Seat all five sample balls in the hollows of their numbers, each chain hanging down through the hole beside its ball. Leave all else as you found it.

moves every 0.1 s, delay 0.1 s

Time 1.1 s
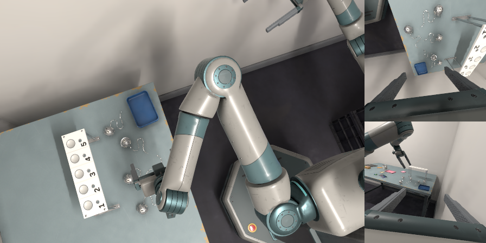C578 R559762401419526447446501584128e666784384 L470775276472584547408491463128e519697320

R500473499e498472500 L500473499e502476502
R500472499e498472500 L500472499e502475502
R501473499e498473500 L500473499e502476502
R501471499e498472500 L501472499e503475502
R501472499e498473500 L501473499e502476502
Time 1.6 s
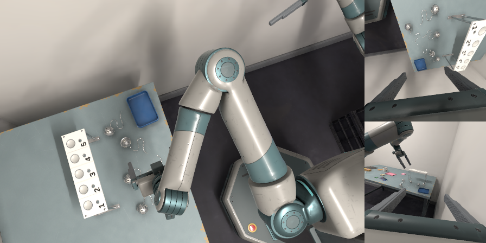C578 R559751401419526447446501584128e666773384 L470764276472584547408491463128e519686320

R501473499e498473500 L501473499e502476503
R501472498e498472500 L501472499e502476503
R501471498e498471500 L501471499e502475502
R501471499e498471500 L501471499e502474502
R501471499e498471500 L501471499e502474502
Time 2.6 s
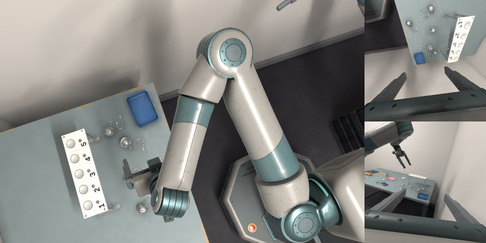C578 R559728401419526447446501584128e666750384 L470741276472584547408491463128e519662320

R501472498e498472500 L501472498e502476503
R501472499e498472500 L501473499e502476503
R501471499e497471500 L501472499e503475503
R501472499e497472500 L501472499e503475503
R501471499e497472500 L501471499e503475503
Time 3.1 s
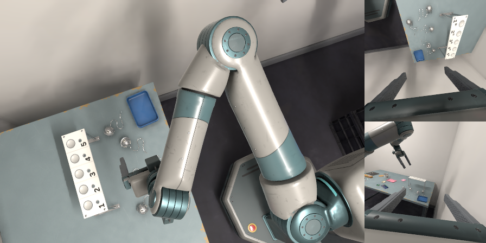C578 R559716401419526447446501584128e666738384 L470730276472584547408491463128e519651320

R501473498e498472500 L501473499e502476503
R501476498e498474499 L501476499e500478503
R501481498e499478499 L501481499e499482503
R500486499e498484499 L500487499e500488503
L500492499
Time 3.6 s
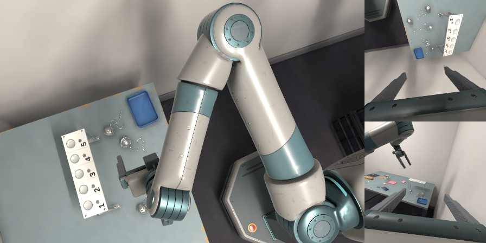C578 R559707401419526447446501584128e666729383 L470720276472584547408491463128e518642320

hold
hold
hold
hold
L501504496498501501497
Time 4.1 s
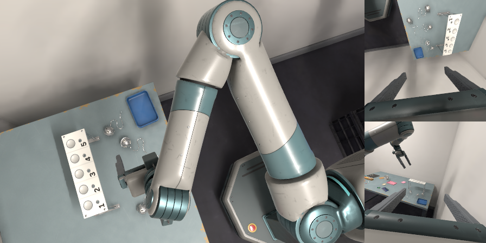C578 R559706401419526447446501584128e666728383 L470719276472584547408491463128e518641320

L500512493496502501489
L498527489491504502500
R501499499 L496541485487505502489
L494554480483507503500
L494563477480509504489
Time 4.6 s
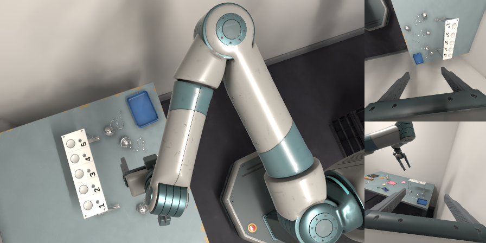C578 R559705401419526447446501584128e666728383 L469731272473589538406484470106e515653324

L494567474478509505500
L494568473477510505489
L494568473477509505500
L494568473477510505492
L494568473477510504500
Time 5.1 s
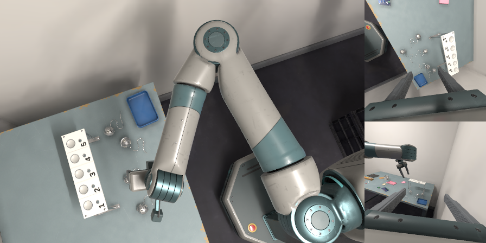C578 R559705401419526447446501584128e666728383 L466759262471595511405472490076e518686331

L494568474477510502495e536587505
L494568474477510500500
L494567474477510499495
L494567474477510498500
L494567474477509497496
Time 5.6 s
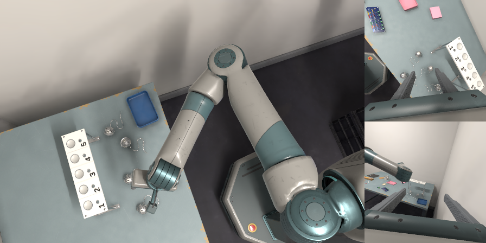C578 R559705401419526447446501584128e666728383 L463788251471594484405473514066e531720330

L494567475477509497500
L494565476478510497496
L494560478479509497500
L494553480481508498500
L495540485486506499500
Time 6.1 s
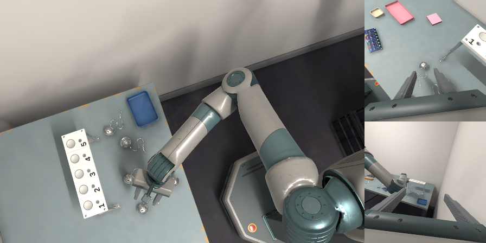C578 R559705401419526447446501584128e666728383 L461815241473587459406486532058e543742323

L496527490490505499500
L498513495
hold
L500501499
hold
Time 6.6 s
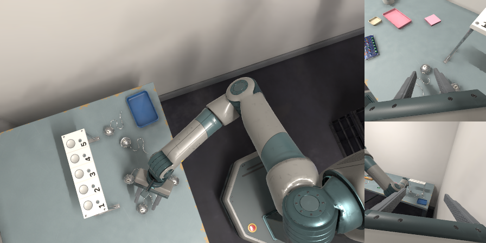C578 R559705401419526447446501584128e666728383 L460822238472583453408490538058e545747320

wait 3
L500498498
hold
hold
L501499499
hold
hold
L499502497
L498505495
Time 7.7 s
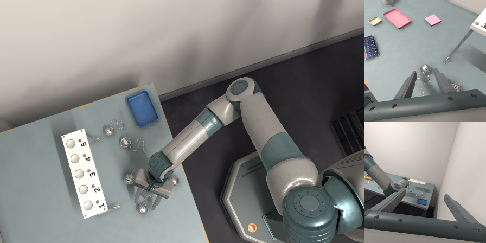C578 R559705401419526447446501584128e666728383 L460822238472583453408490538058e545748320

L496511492
L495517489
L494521488
L494521487
L495517490
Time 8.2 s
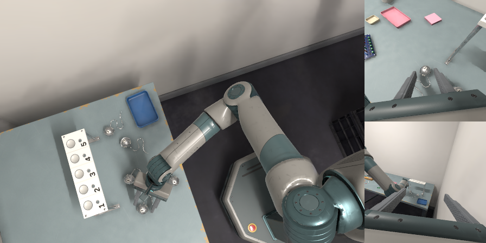C578 R559705401419526447446501584128e666728383 L458828235472583452408490537058e543752316

L496512492
hold
hold
hold
L501500499500500500477
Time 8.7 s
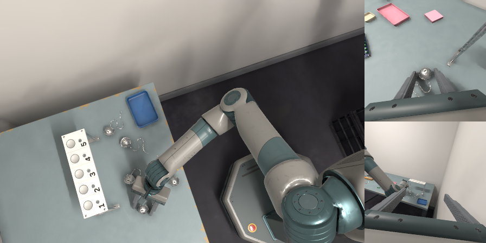C578 R559705401419526447446501584128e666728383 L457832233472583453408490538058e541754314

hold
hold
L500499499
hold
L500499499500500500494
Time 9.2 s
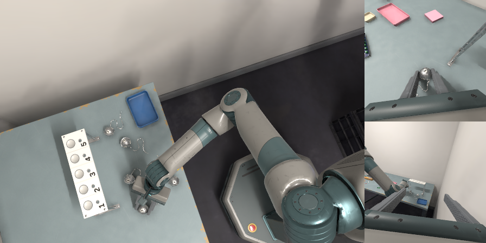C578 R559705401419526447446501584128e666728383 L457832232472583452408490537039e541754313

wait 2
L501496500
L502492501500501500500
L505486504500502500500
L507479506501503500500
L510470510501504499500
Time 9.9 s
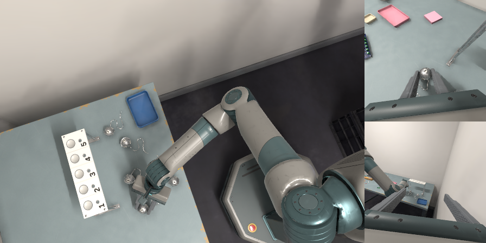C578 R559705401419526447446501584128e666728383 L458828234471583453409490539039e543753315

L512462512501505499500
L515455515500506498500
L517450517500506498500
L517450517500506498500
L515452516501506498500
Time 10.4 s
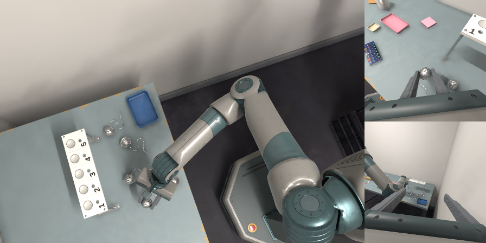C578 R559705401419526447446501584128e666728383 L464810241469585457412492547039e550744323

L512458514501507498500
L510464512501508498500
L507472509500509498500
L505478507500509498500
L502483505500510498500
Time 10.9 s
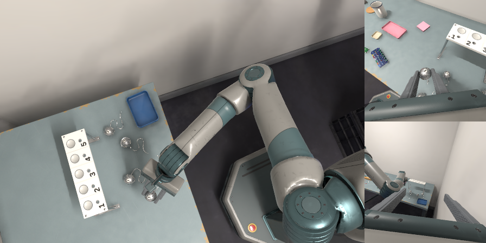C578 R559705401419526447446501584128e666728383 L468796246466586461418494557039e554738327

L500485505501511499500
L497485506501512499500
L494483508501513499500
L488479513500514499500
L482474516500515499500
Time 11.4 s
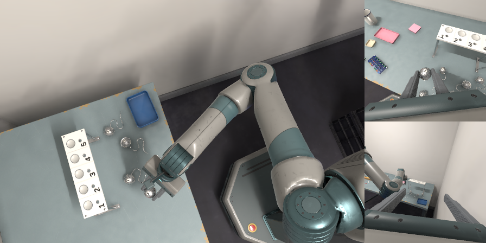C578 R559705401419526447446501584128e666728383 L466789249462587468429495570039e553737328

L476470522500516499500
L471466526500517500500
L465462530499519501500
L461458533499520501500
L459457535499521501500
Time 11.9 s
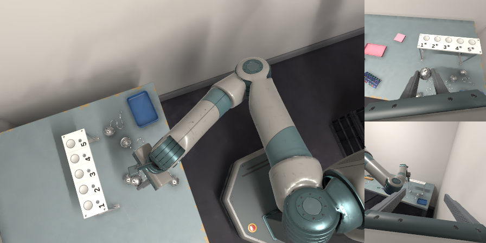C578 R559705401419526447446501584128e666728383 L453775261455587477449496586039e546730330

L458455537499521502500
L458456537499521502500
L458455537499521502500
L458455537499521501500e472470503
L457456536499522501500e469469501
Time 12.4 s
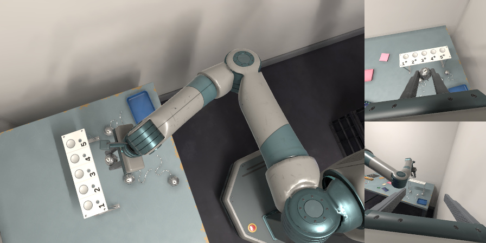C578 R559705401419526447446501584128e666728383 L436757276449586490477497597039e535719332

L455458535499522502500
L453462534499521502500
L450466530500519502500
L449471527500517502500
L451477521500514502500
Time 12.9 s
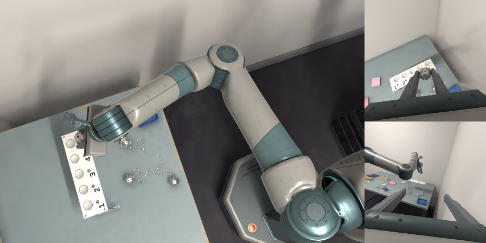C578 R559705401419526447446501584128e666728383 L415741290447585504506499600039e520708329

L455484517500512502500
L462490511500508502500
L468496507500506502500
L477500504
L485502502
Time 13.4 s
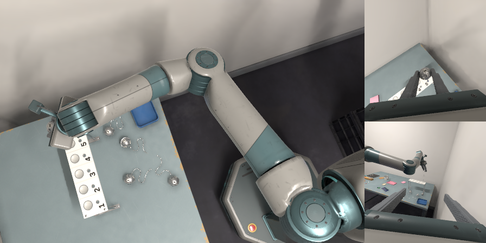C578 R558705401419526447446501584128e666728383 L399738295447584510518500598039e508705324

L493504500
L498505500
L501505499
L502504499
L502503499
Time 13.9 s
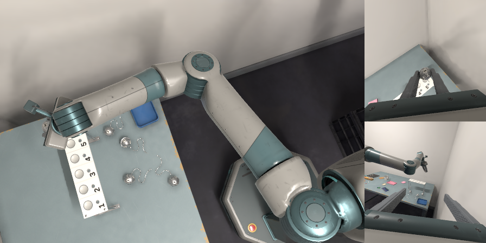C578 R559705401419526447446501584128e666728383 L397740295446584510518500598039e507706323

L501502499
L501501499
hold
hold
hold
